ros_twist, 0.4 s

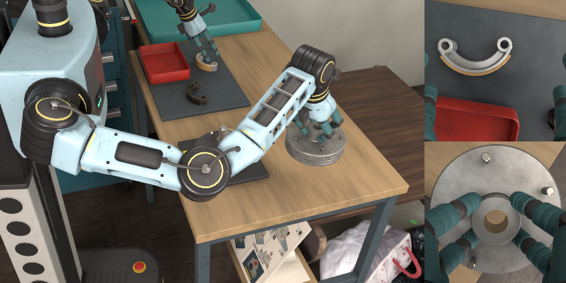R 615 -58 206, 26 26 -93, 71 -71 0, 23, tips 18 -19 130, 19 20 131, -19 20 130, -19 -19 130. L 387 518 107, 36 19 -91, 37 -93 -4, 112, tips 19 66 131, 19 -66 131, -19 -66 131, -19 66 131. Base. Camera 297 -893 887, 7 76 -65, 100 -7 2

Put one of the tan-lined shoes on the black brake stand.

right_twist: {linear: {x: 0.001, y: 0.000, z: -0.001}, angular: {x: 0.00, y: 0.00, z: 0.00}}
right_gripper: {position: 0.008}
right_thumb: {thumb_x: 0.000, thumb_y: 0.000, thumb_z: 0.000}
right_index: {index_x: 0.000, index_y: 0.000, index_z: 0.000}
right_middle: {middle_x: 0.000, middle_y: 0.000, middle_z: 0.000}
right_ring: {ring_x: 0.000, ring_y: 0.000, ring_z: 0.000}
left_twist: {linear: {x: 0.009, y: 0.045, z: -0.037}, angular: {x: -0.04, y: -0.02, z: 0.03}}
left_gripper: {position: 0.112}
left_thumb: {thumb_x: 0.000, thumb_y: 0.000, thumb_z: 0.000}
left_index: {index_x: 0.000, index_y: 0.000, index_z: 0.000}
left_middle: {middle_x: 0.000, middle_y: 0.000, middle_z: 0.000}
left_ring: {ring_x: 0.000, ring_y: 0.000, ring_z: 0.000}
cmd_vel: {linear: {x: 0.000, y: 0.000}, angular: {z: 0.000}}
